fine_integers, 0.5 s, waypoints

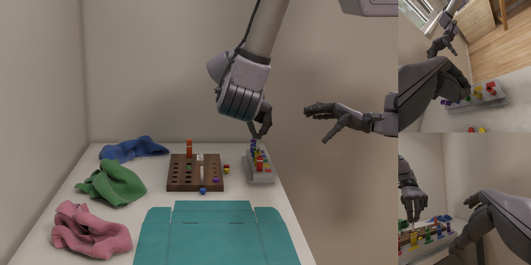R 489 61 131, -6 89 -44, 70 35 62, 96, tips 15 -12 123, 26 105 124, 5 106 125, -16 106 122, -40 102 103. L 383 252 129, 0 0 -100, -26 97 0, 0, tips 16 -40 123, 21 -49 124, 5 -55 125, -12 -42 56, -28 -40 51. Base. Camera -1129 424 533, 97 0 -25, 0 -100 0
48865,6058,13150,-8463,-21871,-13200,9600,1505,-1209,12305,2592,10547,12442,500,10636,12531,-1610,10621,12173,-3973,10204,10317,38344,25199,12940,-4144,31120,-45,0,1554,-3977,12330,2059,-4914,12439,500,-5519,12519,-1170,-4216,5629,-2762,-3958,5108,0,0,0

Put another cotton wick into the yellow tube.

48851,6041,13145,-8462,-21871,-13201,9600,1499,-1201,12307,2591,10539,12445,500,10631,12533,-1610,10615,12175,-3972,10200,10320,38533,25010,12280,-4143,31118,-48,0,1538,-4548,12166,2074,-4858,12401,500,-5008,12279,-1170,-4316,5529,-2762,-4058,5108,0,2,0
